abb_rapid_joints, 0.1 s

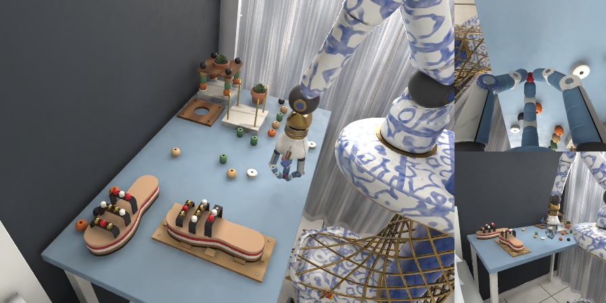R joints -49 33 -18 134 36 17 24, 335 176 838, 1 1 -100, 91 -42 0, 9, tips 0 -13 146, 11 6 146, -11 6 146. Torso joints 565. Base. Camera 228 874 1490, 29 -70 -65, -90 -43 6
MoveAbsJ [-48.9,32.9,-18.1,133.9,35.5,17.0,24.5], vmax, fine, tool0;
g_MoveTo 9.3;
Set_thumb [0.0,-12.6,146.0];
Set_index [11.0,6.0,146.1];
Set_middle [-11.3,5.9,145.7];
Set_torso [564.7];
Set_base [0.0,0.0,0.0];

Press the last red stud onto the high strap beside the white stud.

MoveAbsJ [-57.8,34.6,-23.7,125.4,32.4,25.2,33.3], vmax, fine, tool0;
g_MoveTo 0.0;
Set_thumb [0.0,-9.7,144.7];
Set_index [6.5,3.5,143.8];
Set_middle [-6.6,3.6,143.7];
Set_base [0.0,0.2,0.0];
